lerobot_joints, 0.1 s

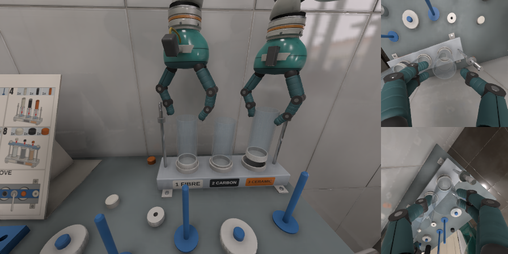R joints 83 56 -64 92 -90 94 12, 496 -193 980, 0 1 -100, -75 -66 0, 44, tips 0 -30 145, 12 30 147, -12 31 147. L joints 103 29 -81 74 -80 86 134, 496 -10 991, -1 -1 -100, 36 93 -1, 61, tips 0 40 145, 12 -39 147, -12 -38 146. Torso joints 485. Base. Camera 201 -5 1077, 92 -4 -39, -5 -100 0
{"right_j1.pos": 83.3, "right_j2.pos": 55.9, "right_j3.pos": -63.9, "right_j4.pos": 92.2, "right_j5.pos": -89.7, "right_j6.pos": 93.7, "right_j7.pos": 12.2, "right_grip.pos": 35, "right_thumb_x.pos": 0.0, "right_thumb_y.pos": -30.2, "right_thumb_z.pos": 145.0, "right_index_x.pos": 11.5, "right_index_y.pos": 30.1, "right_index_z.pos": 146.5, "right_middle_x.pos": -11.5, "right_middle_y.pos": 31.0, "right_middle_z.pos": 146.7, "left_j1.pos": 102.6, "left_j2.pos": 29.1, "left_j3.pos": -80.7, "left_j4.pos": 74.0, "left_j5.pos": -80.0, "left_j6.pos": 85.9, "left_j7.pos": 134.1, "left_grip.pos": 49, "left_thumb_x.pos": 0.0, "left_thumb_y.pos": 39.8, "left_thumb_z.pos": 145.1, "left_index_x.pos": 11.5, "left_index_y.pos": -38.7, "left_index_z.pos": 146.5, "left_middle_x.pos": -11.5, "left_middle_y.pos": -38.4, "left_middle_z.pos": 146.5, "t1.pos": 484.6, "forward.pos": 0.0, "left.pos": 0.0, "turn_left.pos": 0.0}

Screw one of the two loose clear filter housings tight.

{"right_j1.pos": 83.3, "right_j2.pos": 55.0, "right_j3.pos": -64.4, "right_j4.pos": 91.0, "right_j5.pos": -89.8, "right_j6.pos": 94.0, "right_j7.pos": 11.9, "right_grip.pos": 23, "right_thumb_x.pos": 0.0, "right_thumb_y.pos": -13.8, "right_thumb_z.pos": 140.3, "right_index_x.pos": 11.5, "right_index_y.pos": 17.5, "right_index_z.pos": 143.6, "right_middle_x.pos": -11.5, "right_middle_y.pos": 16.3, "right_middle_z.pos": 143.7, "left_j1.pos": 102.6, "left_j2.pos": 29.1, "left_j3.pos": -80.7, "left_j4.pos": 74.0, "left_j5.pos": -80.0, "left_j6.pos": 85.9, "left_j7.pos": 134.1, "left_grip.pos": 49, "left_thumb_x.pos": 0.0, "left_thumb_y.pos": 40.1, "left_thumb_z.pos": 145.1, "left_index_x.pos": 11.5, "left_index_y.pos": -38.7, "left_index_z.pos": 146.6, "left_middle_x.pos": -11.5, "left_middle_y.pos": -38.6, "left_middle_z.pos": 146.5, "t1.pos": 484.7, "forward.pos": 0.0, "left.pos": 0.0, "turn_left.pos": 0.0}
